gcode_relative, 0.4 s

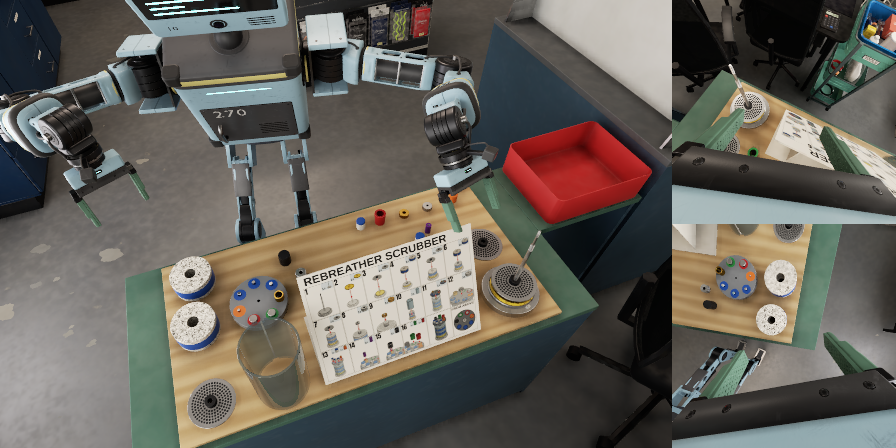R 489 -266 350, 20 14 -97, 59 -81 0, 106. L 592 529 324, 57 31 -76, 48 -88 0, 106. Base. Camera 1188 201 1084, -63 2 -78, 9 100 -5

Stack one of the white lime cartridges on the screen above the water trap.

T1 G91 G1 X8.2 Y9.1 Z-32.6 A0.1 B0.2 C11.2 S105.8
T2 G91 G1 X-22.5 Y-106.5 Z4.6 A-1.1 B2.5 C-10.7 S105.7
